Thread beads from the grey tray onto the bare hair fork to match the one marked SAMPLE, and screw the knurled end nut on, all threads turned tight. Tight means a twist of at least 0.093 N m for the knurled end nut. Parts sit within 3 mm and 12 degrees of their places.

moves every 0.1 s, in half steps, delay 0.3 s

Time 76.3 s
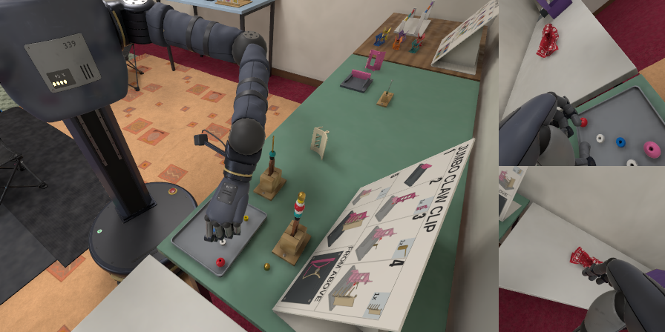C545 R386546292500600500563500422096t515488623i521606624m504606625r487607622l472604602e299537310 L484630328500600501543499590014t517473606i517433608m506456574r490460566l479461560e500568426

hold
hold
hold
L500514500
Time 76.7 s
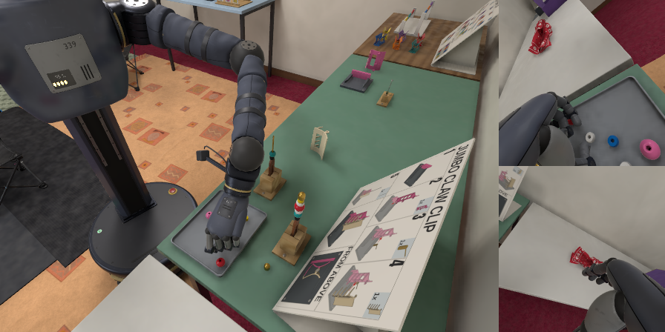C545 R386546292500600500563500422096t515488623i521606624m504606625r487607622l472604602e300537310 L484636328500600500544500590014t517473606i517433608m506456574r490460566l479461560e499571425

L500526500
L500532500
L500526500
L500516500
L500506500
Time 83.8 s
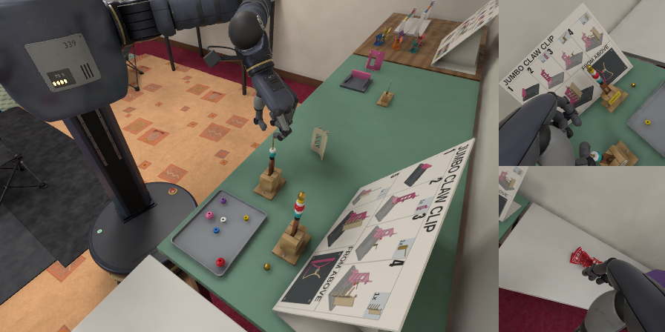C545 R386546293500600500563500422096t515488623i521606624m504606625r487607622l472604602e299537310 L510589363498600499438500579014t518473606i518433608m507457573r490460564l478460557e505545464

L455546419499530499500l501500501
L456554420500530497500e494512426
L458558422500530497500e490514425
L460560425500530500500l500501501e487522427
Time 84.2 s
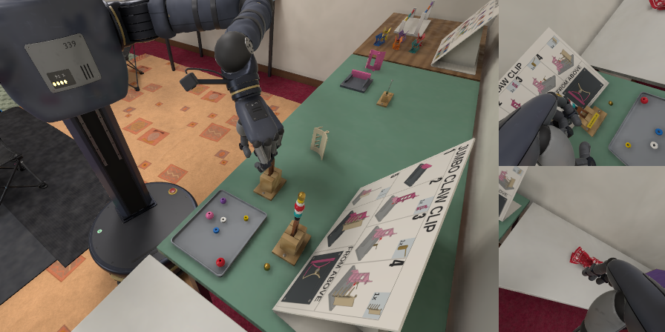C545 R386546293500600500563500422096t515488623i521606624m504606625r487607622l472604602e299537310 L500596345499600499455500589014t518473606i518433608m506456574r490460566l478460558e505547447

L460564428500530500500e483528426
L462566429499528499500e480528428
L466574436499524499500
L471582445499518499500
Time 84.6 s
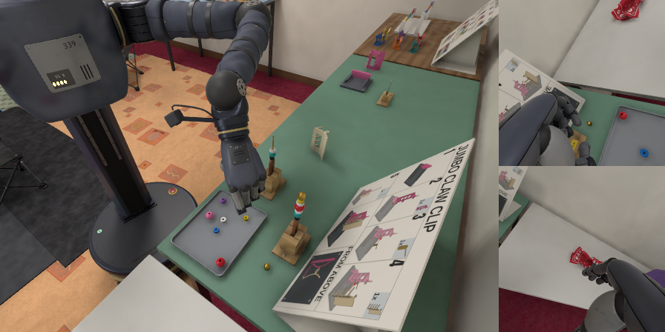C545 R386546292500600500563500422096t515488623i521606624m504606625r487607622l472604602e300537310 L491608328499600501476499597014t518473606i518433608m506456574r490460566l479461560e502551430

L480586461499512499500
L490582477
L496566490
L497546497
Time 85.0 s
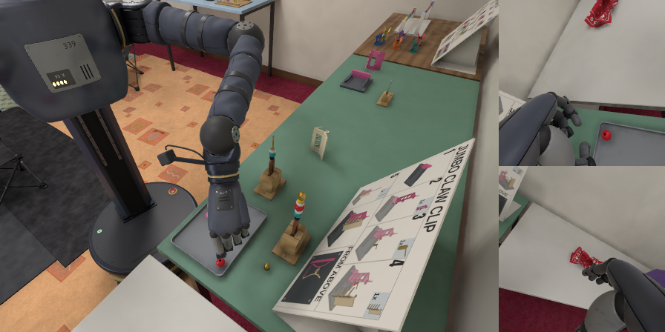C545 R386546292500600500563500422096t515488623i521606624m504606625r487607622l472604602e300537310 L484624316500600501491499600014t518473606i518433608m506456574r490460566l479461560e497560418

L500524500
hold
hold
hold
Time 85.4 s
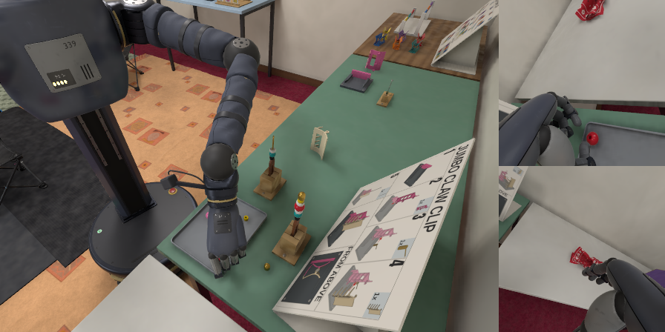C545 R386546292500600500563500422096t515488623i521606624m504606625r487607622l472604602e300537310 L484634315500600500491500600014t518473606i518433608m506456574r490460566l479461560e495566415

L500514500
L500526500e497502494
L499532499
L500526500
L499518501
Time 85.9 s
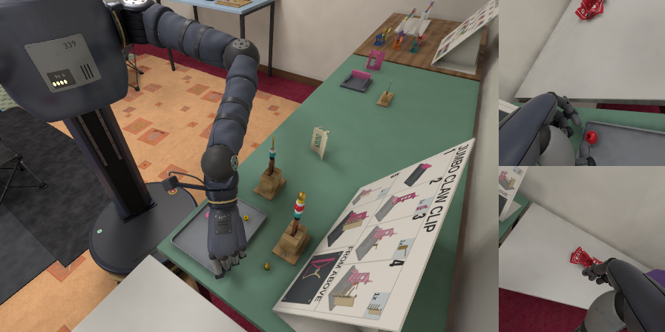C545 R386546293500600500563500422096t515488623i521606624m504606625r487607622l472604602e300537310 L484636315500600500491500600014t518473606i518433608m506456574r490460566l479461560e495567415

hold
hold
hold
Lt500495500i500505500
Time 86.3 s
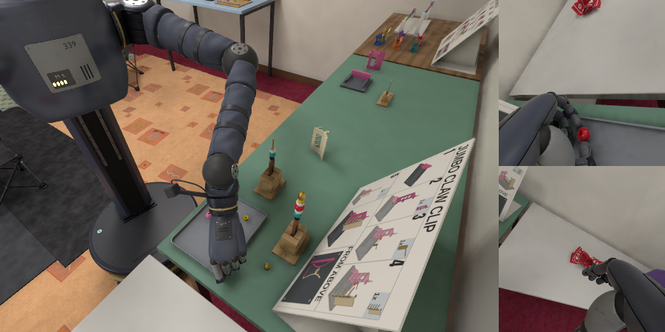C545 R386546292500600500563500422096t515488623i521606624m504606625r487607622l472604602e300537310 L484640315500600500491500600014t518473606i518433607m506456574r490460566l479461560e494569414

L500502500
hold
Lt500498500i501505500
Lt500502500
Lt500502499i500501499
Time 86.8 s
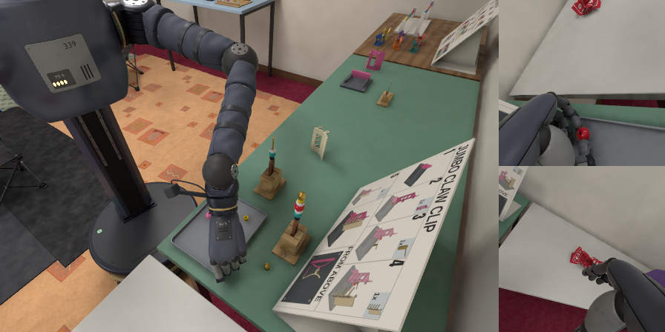C545 R386546292500600500563500422096t515488623i521606624m504606625r487607622l472604602e300537310 L484640315500600500491500600008t518469607i518437608m507456574r490460566l479461560e494569414

Lt500499498i500501498m500500497r500500497l500499498
Li500500499l501500497
L500500503t500496499i500503499m500500497r500500497
L500496506t500498500m500500497r500500497l501500497
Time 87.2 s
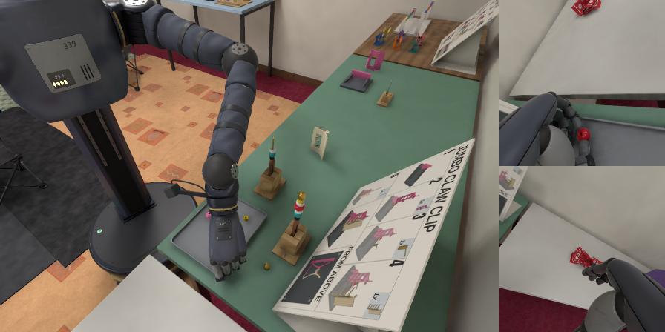C545 R386546292500600500563500422096t515488623i521606624m504606625r487607622l472604602e300537310 L484640315500600500491500600008t517471606i518439607m507456574r490460565l479461559e494569414

L500496511m500500497r500500497
L498498518m500500497
L499504520m500500497r500499498l500499498
L498508515
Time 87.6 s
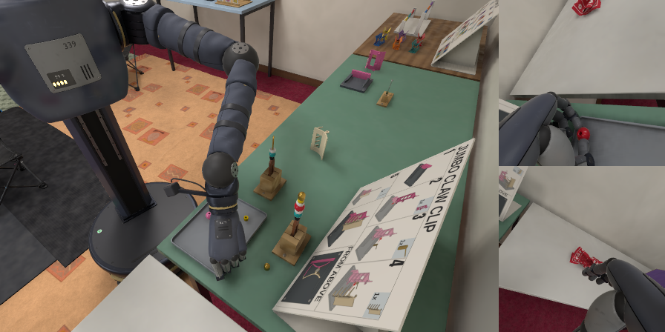C545 R386546292500600500563500422096t515488623i521606624m504606625r487607622l472604602e300537310 L484639316500600500491500600007t517469606i518439607m507456569r490460561l479461556e495568416

L500508508
hold
hold
hold
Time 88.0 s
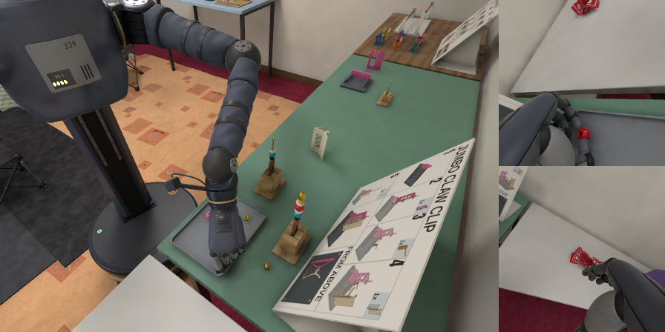C545 R386546292500600500563500422096t515488623i521606624m504606625r487607622l472604602e300537310 L483640319500600500491500600006t518469607i518439607m507456567r491459559l479460554e496568418

Lt500499500i500501500
Lt500501500i500499500
Lt500503500i500498500
Lt500504502i500496500
Lt500504500
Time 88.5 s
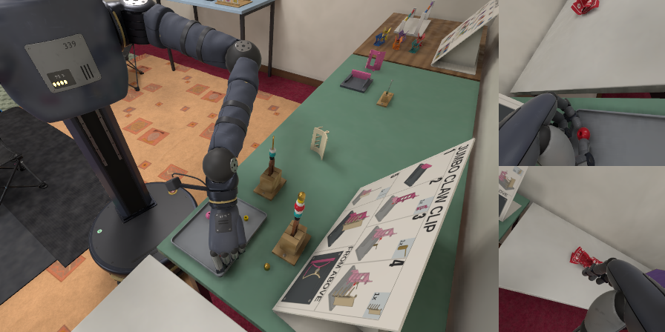C545 R386546292500600500563500422096t515488623i521606624m504606625r487607622l472604602e300537310 L483640319500600500491500600007t518469607i518439608m507456566r491459559l479460554e496568418

Li500497500m500500503r500500502l500500502
Lt500501499m500500505r500500503l500501504
L499504501i499499500m500500506r499500504
L499506501m500500505l500501504
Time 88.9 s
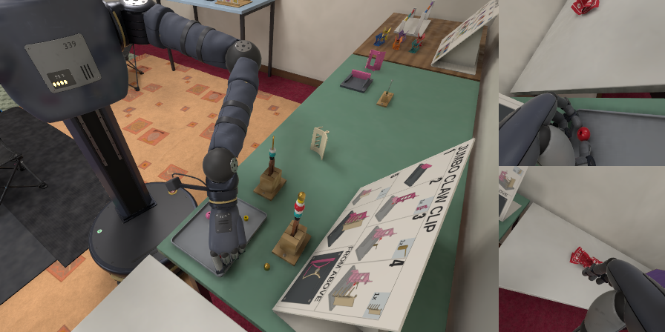C545 R386546292500600500563500422096t515488623i521606624m504606625r487607622l472604602e300537310 L484640319500600500491500600013t518473607i518435608m507456566r491459559l479460554e496568418

L500508500r500500502l500500502
Lr500500502
hold
Ll501500501
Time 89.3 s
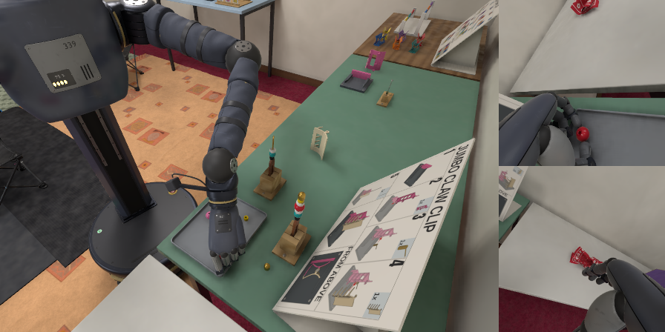C545 R386546292500600500563500422096t515488623i521606624m504606625r487607622l472604602e300537310 L483641319500600500491500600014t518474607i517434608m507456573r490459563l478461558e496569418

Lr500501501
Lt500495500i501504500
Li501505500
Lt500495500
Li500505500
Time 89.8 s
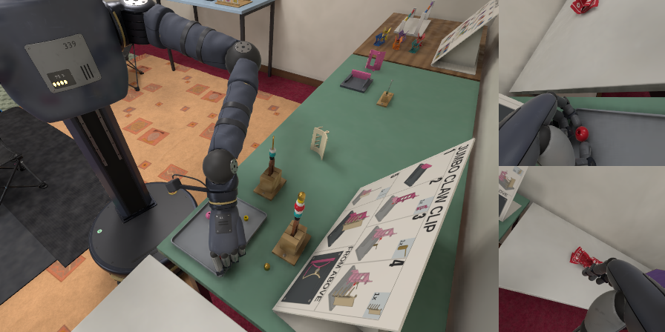C545 R386546292500600500563500422096t515488623i521606624m504606625r487607622l472604602e300537310 L483641319500600500491500600013t518473607i517434608m507456574r490460566l479461560e496569418

Lt500501499i500501499
Lt500499498i500503498m500500498r500500498l500500498
L501500501t500497498i501503498m500500497r500500497l500500497
L501480501t501495498i501505498m500500497l501500497
L501454504m500500497r500500497l501500497
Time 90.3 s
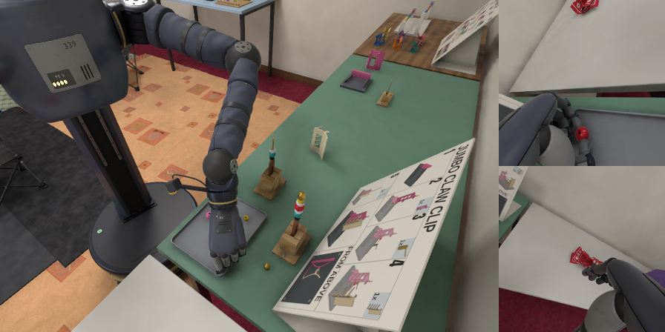C545 R386546292500600500563500422096t515488623i521606624m504606625r487607622l472604602e300537310 L483641319500600500491500600008t518470607i518438608m507456574r490460566l479461560e496569418

L505426512500494500500t500496499m500500497r500500497e516452520
L513408523500486500500m500500497l500500498e520444531
L523406539500478503500m500500497r500500497l500500498e522444542
L529412552500474503500
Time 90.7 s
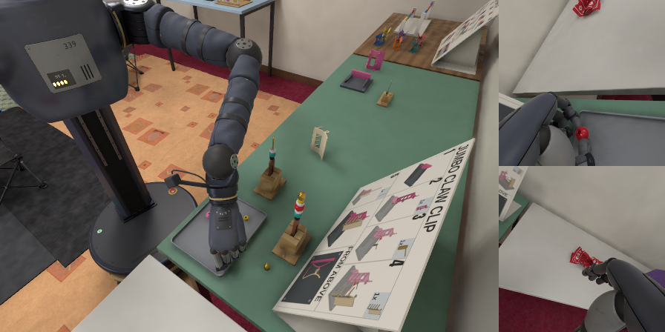C545 R386546292500600500563500422096t515488623i521606624m504606625r487607622l472604602e300537310 L484634320500600500490500600006t518469606i518439607m507456570r490460562l479461556e498564421

L536422562501470501500m500500497r500499497l500499498
L540426567500468500500
L541432571500466503500m500500497l500499498
L542432572500466503500
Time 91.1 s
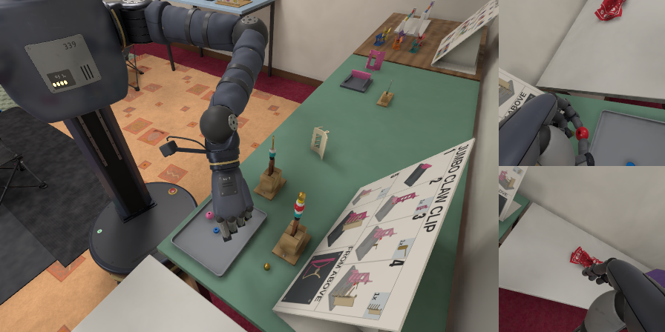C545 R386546292500600500563500422096t515488623i521606624m504606625r487607622l472604602e300537310 L489614329499600499474501597006t518469607i518439607m507456567r490460559l479461554e503554432

L547438577501466501500m500499498r500499499l500499499e506464568
L548446581501468501500e503468574
L549460585500472503500e500482579
L552474588500476503500r499499499l500499499e497494588
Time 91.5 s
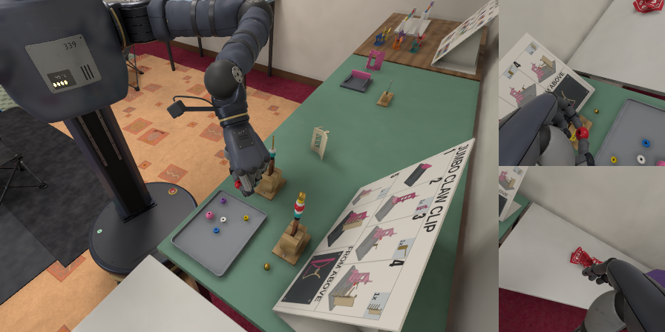C545 R386546292500600500563500422096t515488623i521606624m504606625r487607622l472604602e300537310 L498599344499600498451501587006t518469607i518439607m507456564r490459557l478459552e505547447

L552488586501482501500
L546498580503490500500
L534504561
L524504541
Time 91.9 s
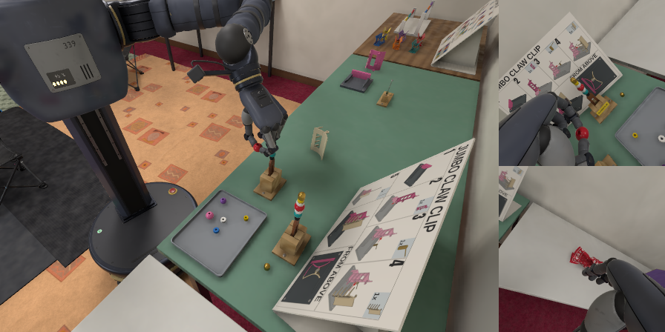C545 R386546292500600500563500422096t515488623i521606624m504606625r487607622l472604602e299537310 L508591362498600497434501576007t518469607i518439607m507455563r490458556l478458551e505546465

L512504519500500500500
hold
hold
hold
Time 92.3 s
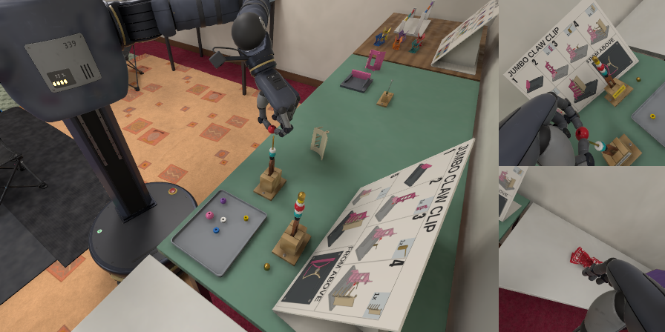C545 R386546293500600500563500422096t515488623i521606624m504606625r487607622l472604602e299537310 L515591374498600498432500574007t518469607i518439607m507455563r490458556l478458551e503548475

L500514500
L501522501
L500524503
L501518501
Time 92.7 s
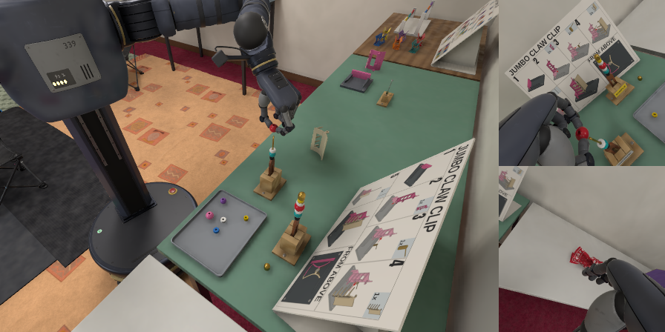C545 R386546292500600500563500422096t515488623i521606624m504606625r487607622l472604602e299537310 L515591374498600498432500574007t518469607i518439607m507455563r490458556l478458551e503548474

L500516500
L500516500
L500528500
L500538500
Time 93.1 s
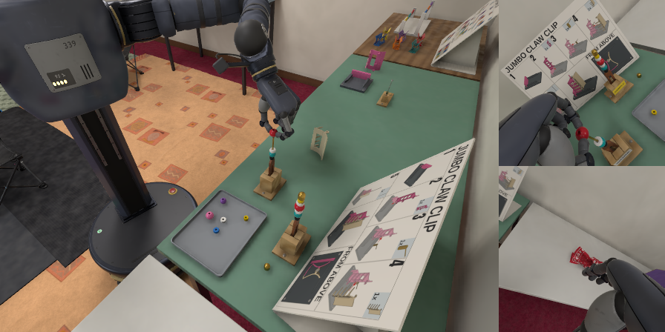C545 R386546292500600500563500422096t515488623i521606624m504606625r487607622l472604602e299537310 L515595374498600498432500574007t518469607i518439607m507455563r490458556l478458551e503549475

L500540500
L499532501
L499518501
L500508500
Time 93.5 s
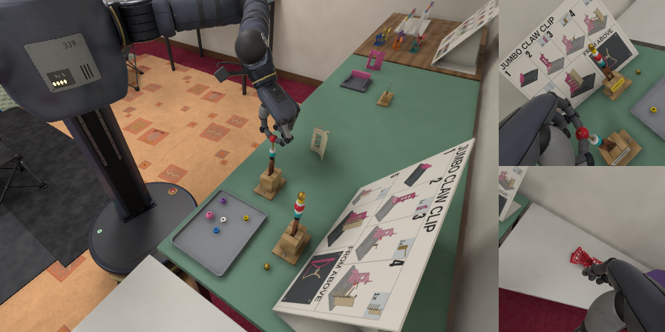C545 R386546292500600500563500422096t515488623i521606624m504606625r487607622l472604602e299537310 L515601374498600498432500574007t518469607i518439607m507455563r490458556l478458551e503551475

hold
L500502500
Lt500497498i500504499r500499500
L500504500t500499500i500501500
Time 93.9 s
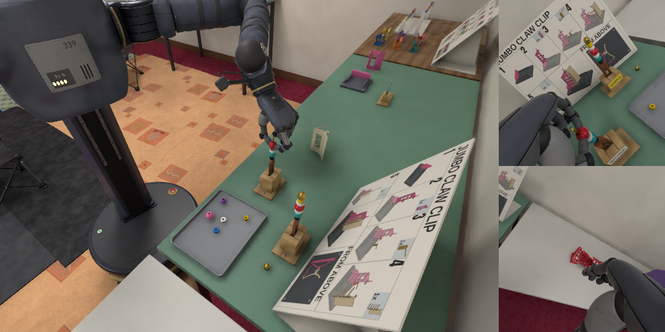C545 R386546292500600500563500422096t515488623i521606624m504606625r487607622l472604602e299537310 L515605374498600498432500574007t518469607i518439607m507455563r490458556l478458551e503552475

L500506500t500501500i500499500r500501500
L500506500t500503500i500498499r500501500
L500502500t500504501i500497499
L500482500t500505501i500496500
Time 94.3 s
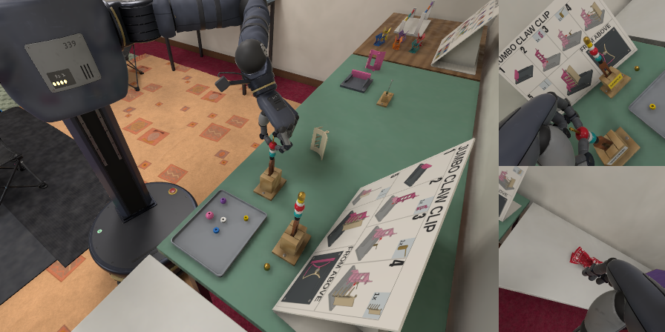C545 R386546292500600500563500422096t515488623i521606624m504606625r487607622l472604602e299537310 L515605374498600498432500574008t518469607i518438608m507455563r490457556l478458551e503552475

L499454499t499504500i499495500m500501505r500501502l500502504e499476501
L493426495m500501506r500501506l500501503
L485416487t500501499m500500506l501502506
L460446463500502500500m499500506l501500503
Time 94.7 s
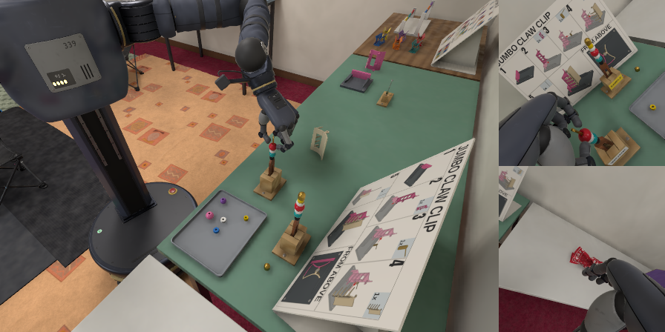C545 R387546292500600500563500422096t515488623i521606624m504606625r487607622l472604602e299537310 L515601374498600498432500574015t517474607i518433607m507456563r490459556l478458551e503550475

L436486439501504499500m499500506r500500502l500500503
L424520429501506499500r500500502l500500502
L425540431501506499500m500500502r500500502e507494417
L433558439501506499500r500500502e504504422
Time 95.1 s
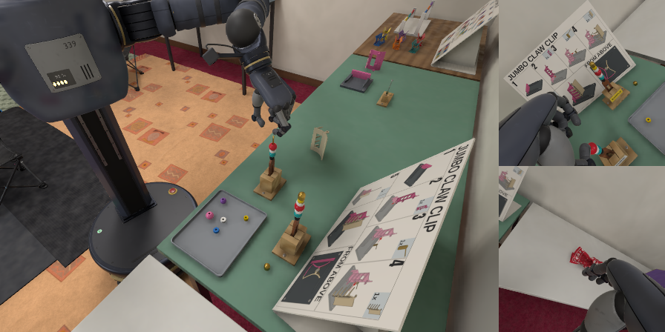C545 R386546293500600500563500422096t515488623i521606624m504606625r487607622l472604602e300537310 L507589367498600498433501575016t517475606i517431607m506456572r490459562l478460556e504546467

L443572447501508499500r500500502l501500501e501516428
L451586456501508499500r500500502e500528438
L458592460501506499500e498534445
L463598466500506500500l500501501e496536449
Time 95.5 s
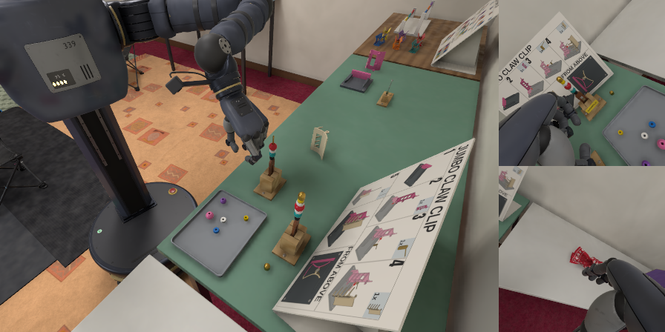C545 R386546292500600500563500422096t515488623i521606624m504606625r487607622l472604602e299537310 L493600354499600499437500578016t517475606i517431607m506456574r490460564l478460558e505547450

L470602473500506500500
L481596482499504499500
L488588490499502499500
L493570495
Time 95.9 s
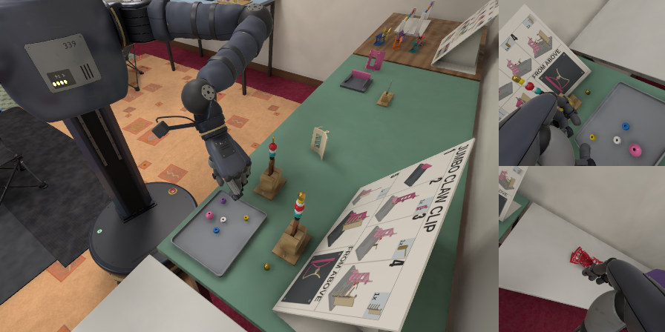C545 R386546292500600500563500422096t515488623i521606624m504606625r487607622l472604602e300537310 L485620346500600501441499581016t517475606i517431607m506456574r490460566l479461559e504556438

L496548498e497514494
L500524500
hold
L500502500
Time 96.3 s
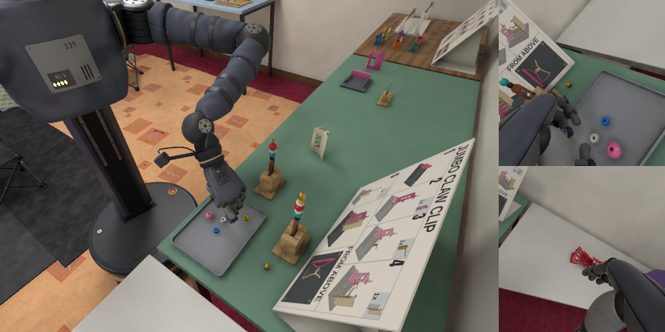C545 R387546292500600500563500422096t515488623i521606624m504606625r487607622l472604602e300537310 L483635344500600500442500581016t517475606i517431607m506456574r490460566l478461560e503564435

L500502500
L500504500t500499500
L500516500t500497499i500502499r500500499l500500499
L499526499t500498500i500502500r500501500l501500500
L500530500r500500499
L500526500t500496499i500504499m500500497r500500497l501499498
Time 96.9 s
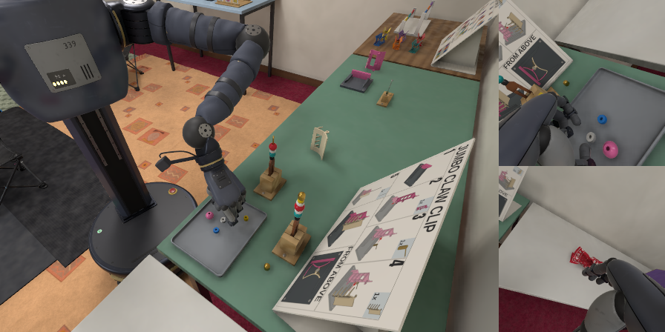C545 R386546292500600500563500422096t515488623i521606624m504606625r487607622l472604602e300537310 L483636344500600500442500581016t517475606i517431607m506456574r490460566l478461560e503564434

L499516501t500501500i500500501m500500501r500500501l500500501
Lt500501500m500500501r500500501l500500501
L500502500
hold
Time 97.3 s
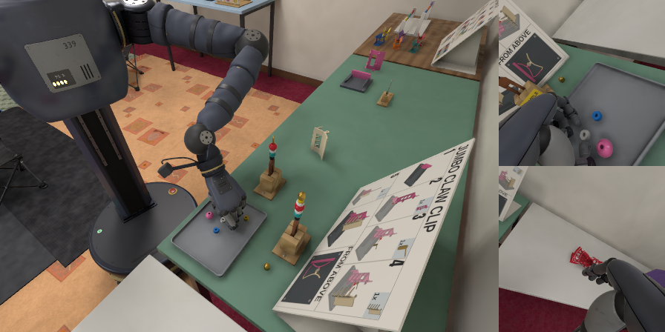C545 R386546292500600500563500422096t515488623i521606624m504606625r487607622l472604602e300537310 L483642344500600500442500581011t517472606i517434607m506456572r490460564l479461558e502567434

Lt500496500i500505499
hold
Lt500496500i501505500
Lt500497500i500505500
Li500505500
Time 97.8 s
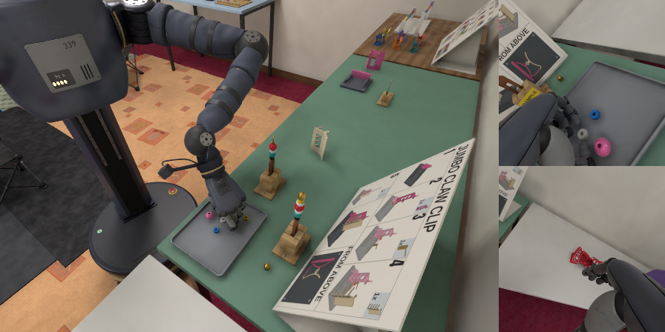C545 R386546292500600500563500422096t515488623i521606624m504606625r487607622l472604602e300537310 L483642344500600500442500581011t517472606i517435608m506456574r490460566l479461560e502567434

Lt500498500i500505500
Lt500498500i501505500
Lt500500499i500501499
Lt501498498i501503497m500500498r500500498l500500498
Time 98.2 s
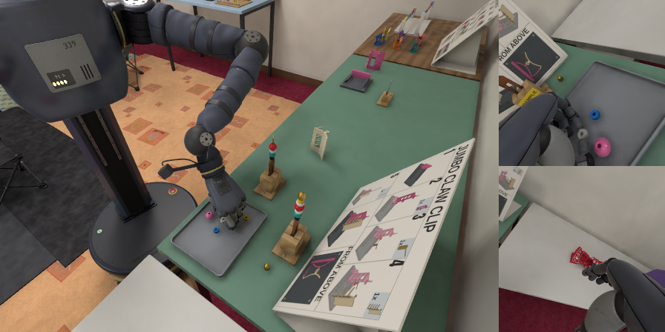C545 R386546292500600500563500422096t515488623i521606624m504606625r487607622l472604602e300537310 L483642344500600500442500581005t517468606i518440608m506456574r490460566l479461560e502567434

Lm500500497r500500497
L500498500t501496499i501504499m500500497l501500497
L500480500m500500497r500500497l501499497
L501454501m500500497r500500497
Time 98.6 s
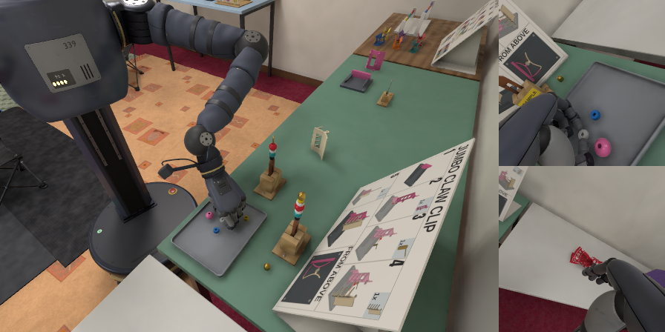C545 R386546292500600500563500422096t515488623i521606624m504606625r487607622l472604602e300537310 L483642344500600500442500581004t518468606i519442607m506456573r490460565l479461559e502567434

L505426506500498500500t500496498i501505498m500500497l500500498e511452517
L511408512500496500500t500495498m500500497r500500497l500500498e512442525
L519400518500496500500i501506497m500500497l500500498e510444532
L525402524501494501500i500506497m500500497r500499497l500499498e510446537
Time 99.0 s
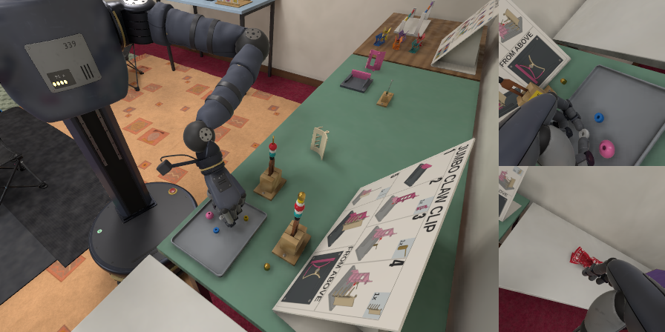C545 R386546292500600500563500422096t515488623i521606624m504606625r487607622l472604602e300537310 L483635345500600500442500581003t518467606i519442608m506456569r490460561l479460556e503562435

Re501494501 L531404531501494501500e507448543
L538408535500494500500m500500497r500499498l500499498e504454548
Re506502497 L545416543501492499500e502460555
L552422547500492500500
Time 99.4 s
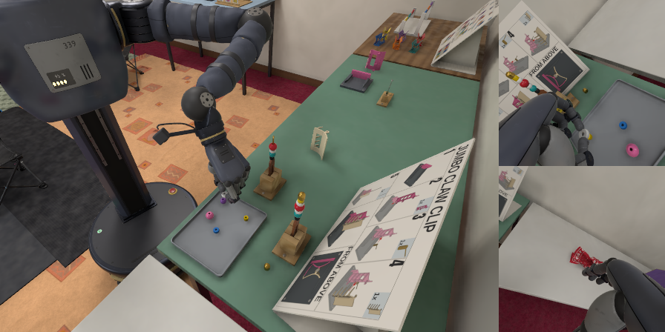C545 R386546292500600500563500422096t515488623i521606624m504606625r487607622l472604602e299536310 L488613349500600500438500579003t518467607i518442608m506456566r490460558l479460553e505551443

L560440556501494501500m500499499r499499499l500499499
L568456562501494501500
L571480565
L566494559500498500500r500498499
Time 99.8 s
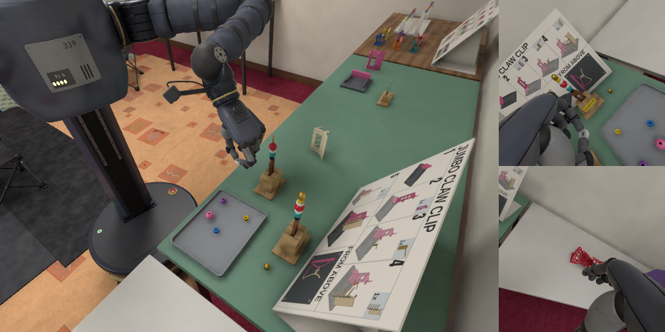C545 R386546292500600500563500422096t515488623i521606624m504606625r487607622l472604602e300537310 L498595358500600499434501575003t518467607i518442608m506456563r490459557l478459552e505545457

L551502546
L533504530
L516504515
hold
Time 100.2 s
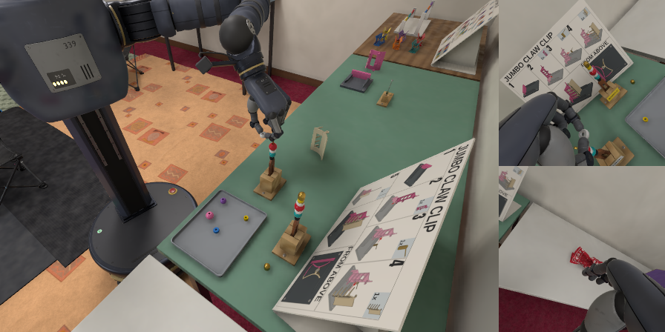C545 R387546293500600500563500422096t515488623i521606624m504606625r487607622l472604602e300537310 L512591371500600500432500574003t518467607i518442608m506455563r490457556l478458551e503547471

hold
hold
L501516501
L504526502e500500503
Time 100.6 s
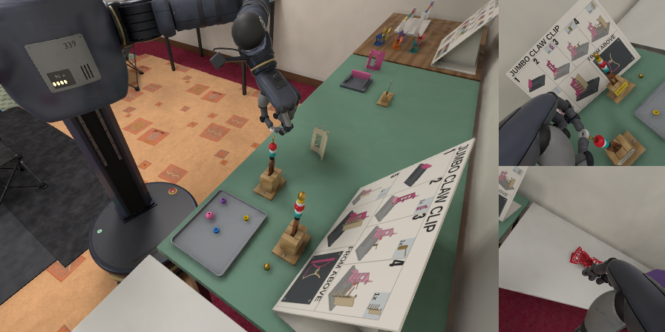C545 R386546292500600500563500422096t515488623i521606624m504606625r487607622l472604602e300537310 L515591374500600500433500574003t518467607i518442608m506455563r490457556l478458551e503548474

L504526502e499494501
L501520501e500500503
L499516501e500506500
L499518501
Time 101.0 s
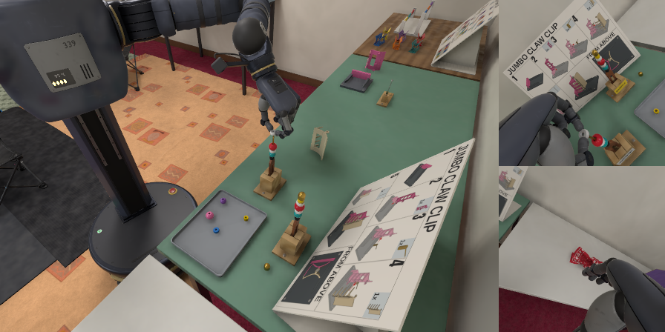C545 R387546293500600500563500422096t515488623i521606624m504606625r487607622l472604602e300537310 L516595374500600500433500574003t518467607i518442608m506455563r490457556l478458551e503547474

L501524501
L500526500
L500518500
L500508500
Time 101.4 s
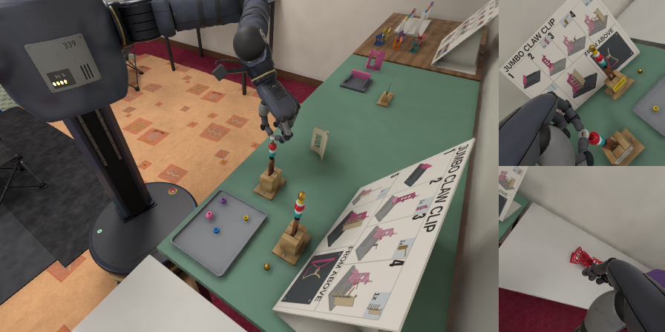C545 R386546292500600500563500422096t515488623i521606624m504606625r487607622l472604602e300537310 L516599375500600500433500574003t518467607i518442608m506455563r490457556l478458551e503549474

hold
hold
hold
L500504500t500497499i500503499
L500506500t500500501i500501500
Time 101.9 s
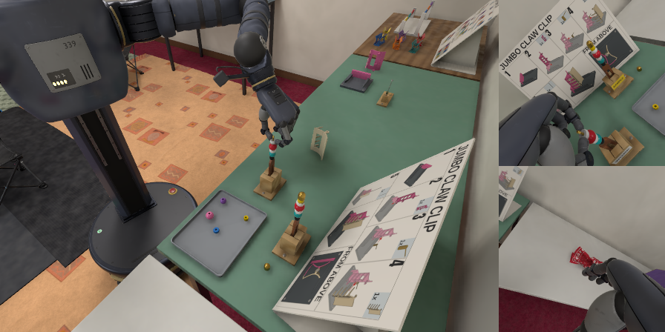C545 R386546292500600500563500422096t515488623i521606624m504606625r487607622l472604602e300537310 L516601375500600500433500574003t518467607i518442608m506455563r490457556l478458551e503550474

L500506500t500502500i500498500
L500502500t500503500i500497500
L500482500t500504499i499495499
L497458497t500504500i499494500m500501503r500501502l500501501
L488442481t500502500m500501506r500504504l501502505
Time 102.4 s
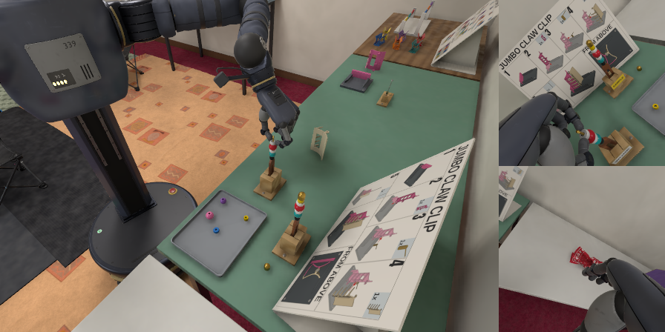C545 R386546292500600500563500422096t515488623i521606624m504606625r487607622l472604602e300537310 L516601375500600500433500574006t518469607i518440608m506455563r490457556l478458551e503550474

L475444461i500497500m500500507r500501505l500501503
L461474438501504499500m500500506r500501503l501502506e510474434
L452514422501506499500m500500506r500499505e510482423
L454550420500508500500
